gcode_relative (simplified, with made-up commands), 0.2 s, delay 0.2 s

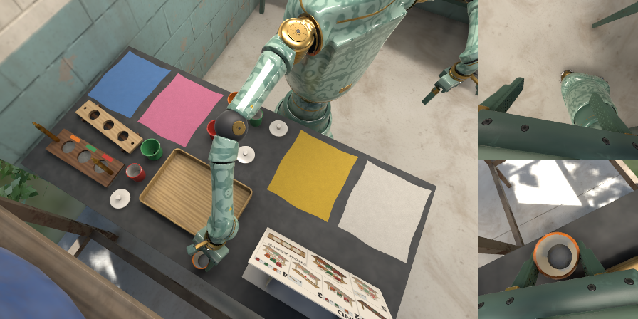R 425 -785 41, 17 -55 -82, -96 -28 -1, 58. L 343 332 85, 0 0 -100, 0 -100 0, 110. Base. Camera 543 -681 1035, -35 18 -92, 50 87 -2

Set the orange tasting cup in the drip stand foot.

T1 G91 G1 X-0.8 Y0.1 Z12.9 A0.0 B0.0 C0.0 S54.9
